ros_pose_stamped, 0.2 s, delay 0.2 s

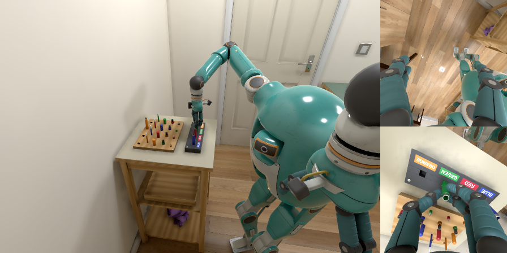R 295 -388 931, 0 1 -100, -8 100 1, 3, tips 0 -11 146, 12 13 147, -12 7 147. L 318 371 1203, 0 0 -100, 0 -100 0, 126, tips 0 75 145, 12 -74 147, -12 -74 147. Base. Camera 562 499 1525, -21 -81 -55, -97 26 -1
right_pose: {position: {x: 0.2955, y: -0.3881, z: 0.9306}, orientation: {x: -0.040, y: 0.999, z: 0.005, w: 0.002}}
right_gripper: {position: 0.0032}
right_thumb: {thumb_x: 0.0000, thumb_y: -0.0106, thumb_z: 0.1459}
right_index: {index_x: 0.0115, index_y: 0.0126, index_z: 0.1466}
right_middle: {middle_x: -0.0115, middle_y: 0.0068, middle_z: 0.1470}
left_pose: {position: {x: 0.3176, y: 0.3707, z: 1.2027}, orientation: {x: 1.000, y: 0.000, z: 0.000, w: 0.001}}
left_gripper: {position: 0.1261}
left_thumb: {thumb_x: 0.0000, thumb_y: 0.0751, thumb_z: 0.1454}
left_index: {index_x: 0.0115, index_y: -0.0740, index_z: 0.1466}
left_middle: {middle_x: -0.0115, middle_y: -0.0740, middle_z: 0.1466}
base: {forward: 0.0000, left: 0.0000, turn_left: 0.000}

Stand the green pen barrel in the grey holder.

right_pose: {position: {x: 0.2962, y: -0.3886, z: 0.9285}, orientation: {x: -0.040, y: 0.999, z: 0.004, w: 0.002}}
right_gripper: {position: 0.0000}
right_thumb: {thumb_x: 0.0000, thumb_y: -0.0091, thumb_z: 0.1453}
right_index: {index_x: 0.0115, index_y: 0.0116, index_z: 0.1466}
right_middle: {middle_x: -0.0115, middle_y: 0.0058, middle_z: 0.1470}
base: {forward: -0.0001, left: -0.0001, turn_left: 0.000}
